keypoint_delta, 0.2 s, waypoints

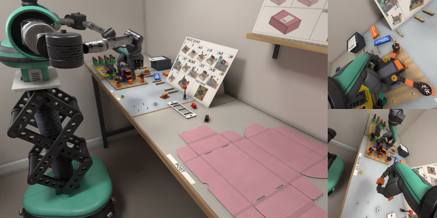R -153 353 1024, 1 100 0, -13 0 99, 13, tips 15 28 124, 15 66 125, 7 45 64, -10 43 57, -21 41 52. L -242 409 1306, -13 99 -10, -85 -16 -50, 59, tips 15 -4 125, 24 -82 125, 6 -75 124, -10 -43 56, -22 -42 51. Base. Camera 494, 0 47 88, 100 1 0

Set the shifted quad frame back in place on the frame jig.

R500500500498500512501500487t502508498i501492498m500500500r500500500l500500500 L500500500513502507487498493t502478499i499511499m500505499r500501500l501500501 B500500500
